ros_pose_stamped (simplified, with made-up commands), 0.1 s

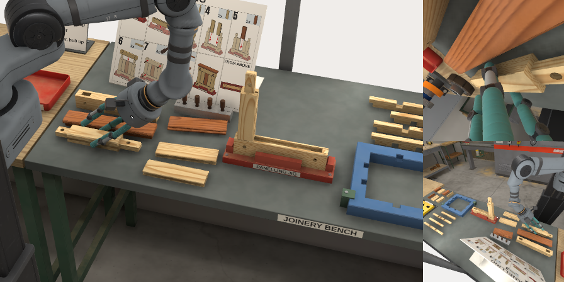R 371 -89 838, -1 74 -67, 0 -67 -74, 54. Base. Camera -831 -689 1914, 75 18 -64, 25 -97 3
pose: {position: {x: 0.3706, y: -0.0894, z: 0.8383}, orientation: {x: -0.914, y: -0.001, z: 0.002, w: 0.406}}
gripper: {position: 0.0536}
base: {forward: 0.0000, left: 0.0000, turn_left: 0.000}

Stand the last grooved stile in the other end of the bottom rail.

pose: {position: {x: 0.3706, y: -0.0874, z: 0.8282}, orientation: {x: -0.915, y: -0.001, z: 0.002, w: 0.404}}
